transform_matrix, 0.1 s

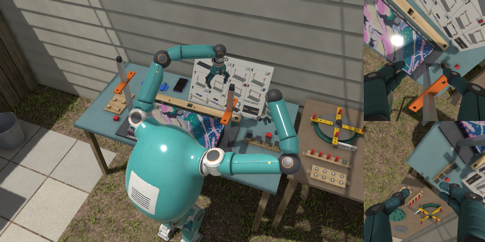R 408 -347 1136, 15 -7 -99, 50 87 1, 60, tips 0 -39 145, 12 38 146, -12 38 147. L 529 58 1132, 3 3 -100, 79 -61 1, 75, tips 0 47 145, 12 -46 146, -12 -46 146. Base. Camera -631 -639 2346, 50 43 -75, 61 -79 -4
right matrix: -0.854 0.500 0.146 0.408 0.495 0.866 -0.073 -0.347 -0.163 0.010 -0.987 1.136; gripper: 0.060; thumb: 0.000 -0.039 0.145; index: 0.012 0.038 0.146; middle: -0.012 0.038 0.147
left matrix: 0.608 0.793 0.032 0.529 0.793 -0.609 0.030 0.058 0.043 0.007 -0.999 1.132; gripper: 0.075; thumb: 0.000 0.047 0.145; index: 0.012 -0.046 0.146; middle: -0.012 -0.046 0.146
base: 0.000 0.000 0.000

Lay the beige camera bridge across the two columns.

right matrix: -0.854 0.500 0.146 0.408 0.495 0.866 -0.074 -0.347 -0.163 0.009 -0.987 1.136
left matrix: 0.537 0.843 0.013 0.537 0.843 -0.537 0.000 0.091 0.007 0.011 -1.000 1.092; middle: -0.012 -0.045 0.146
